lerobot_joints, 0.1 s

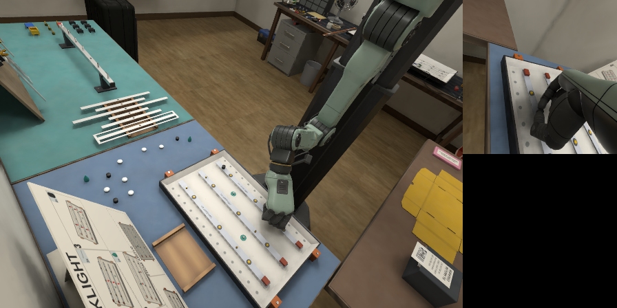R joints 5 -4 120 29 -88 -43, 498 74 822, 4 3 -100, 73 69 5, 1, tips 23 41 129, 25 68 131, 8 52 82, -13 49 72. Torso joints 623. Base. Camera 975 104 1469, -63 -32 -70, -63 74 23
{"j1.pos": 5.4, "j2.pos": -3.5, "j3.pos": 119.8, "j4.pos": 28.5, "j5.pos": -87.8, "j6.pos": -42.5, "grip.pos": 0, "thumb_x.pos": 22.5, "thumb_y.pos": 40.5, "thumb_z.pos": 128.7, "index_x.pos": 24.9, "index_y.pos": 68.0, "index_z.pos": 130.6, "middle_x.pos": 8.0, "middle_y.pos": 52.4, "middle_z.pos": 81.9, "ring_x.pos": -13.4, "ring_y.pos": 49.4, "ring_z.pos": 72.4, "t1.pos": 622.5, "forward.pos": 0.0, "left.pos": 0.0, "turn_left.pos": 0.0}

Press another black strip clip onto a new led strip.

{"j1.pos": 5.4, "j2.pos": -3.9, "j3.pos": 119.1, "j4.pos": 28.7, "j5.pos": -86.8, "j6.pos": -43.2, "grip.pos": 0, "thumb_x.pos": 22.9, "thumb_y.pos": 43.6, "thumb_z.pos": 127.6, "index_x.pos": 24.9, "index_y.pos": 65.2, "index_z.pos": 129.1, "middle_x.pos": 7.9, "middle_y.pos": 52.4, "middle_z.pos": 82.2, "ring_x.pos": -13.4, "ring_y.pos": 49.4, "ring_z.pos": 72.2, "t1.pos": 622.5, "forward.pos": -0.2, "left.pos": 0.0, "turn_left.pos": 0.0}
